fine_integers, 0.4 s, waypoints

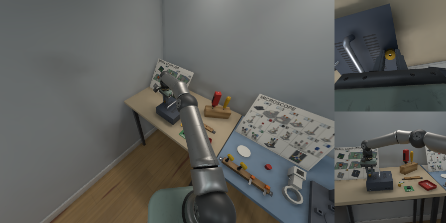R 761 96 92, 0 0 -100, 82 57 0, 23. Head -5 46. Camera 13 143 741, 69 -6 -72, -8 -100 0
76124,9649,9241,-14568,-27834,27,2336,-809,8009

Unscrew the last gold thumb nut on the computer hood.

76114,9649,9165,-5815,-30851,-20,3536,-818,8008
